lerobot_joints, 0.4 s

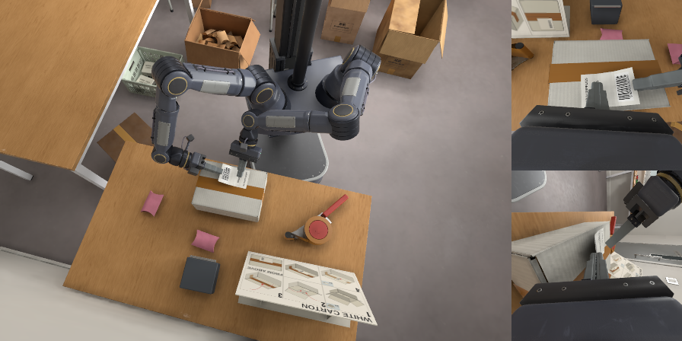R joints 73 35 6 98 33 80 -64, 298 -410 135, 38 82 -42, 18 38 91, 0. L joints -38 85 53 88 61 -73 100, 328 -332 138, 60 -37 -71, -54 -84 -1, 0. Torso joints 505. Base. Camera 721 -351 1226, -34 7 -94, 22 98 -1
{"right_j1.pos": 73.3, "right_j2.pos": 35.0, "right_j3.pos": 6.1, "right_j4.pos": 98.4, "right_j5.pos": 33.4, "right_j6.pos": 80.4, "right_j7.pos": -63.5, "right_grip.pos": 0, "left_j1.pos": -37.8, "left_j2.pos": 85.4, "left_j3.pos": 52.6, "left_j4.pos": 88.4, "left_j5.pos": 60.7, "left_j6.pos": -72.7, "left_j7.pos": 100.0, "left_grip.pos": 0, "t1.pos": 504.7, "forward.pos": 0.0, "left.pos": 0.0, "turn_left.pos": 0.0}

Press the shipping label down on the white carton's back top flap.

{"right_j1.pos": 73.2, "right_j2.pos": 35.1, "right_j3.pos": 6.1, "right_j4.pos": 98.2, "right_j5.pos": 33.4, "right_j6.pos": 80.6, "right_j7.pos": -63.3, "right_grip.pos": 18, "left_j1.pos": -38.5, "left_j2.pos": 88.9, "left_j3.pos": 51.6, "left_j4.pos": 86.5, "left_j5.pos": 57.8, "left_j6.pos": -72.0, "left_j7.pos": 101.3, "left_grip.pos": 0, "t1.pos": 504.1, "forward.pos": 0.1, "left.pos": -0.1, "turn_left.pos": 0.0}
